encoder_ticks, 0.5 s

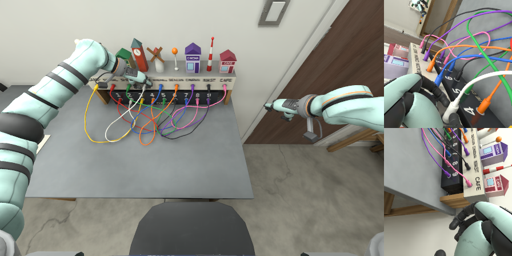R joints 67 101 -66 131 69 -45 26, 479 -315 128, 31 -30 -90, 69 72 0, 23, tips 13 15 90, 13 64 91, 5 37 62. L joints 68 54 -40 74 120 -80 -49, 637 214 122, 35 1 -94, -2 100 0, 8, tips 17 -24 89, 15 -51 91, 6 -38 53. Torso joints 196. Base. Head 0 46. Camera 168 0 503, 55 0 -83, 0 -100 0
2816,3196,1292,3538,2838,1534,2345,23,13,15,90,13,64,91,5,37,62,2826,2664,1588,2889,3417,1141,1494,8,17,-24,89,15,-51,91,6,-38,53,196,0,0,2048,2050,2568

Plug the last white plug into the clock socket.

2816,3196,1292,3539,2837,1533,2346,23,13,15,90,13,64,91,5,37,61,2840,2780,1616,3026,3496,1090,1598,32,13,-9,91,12,-70,90,6,-37,61,196,0,0,2048,2052,2567
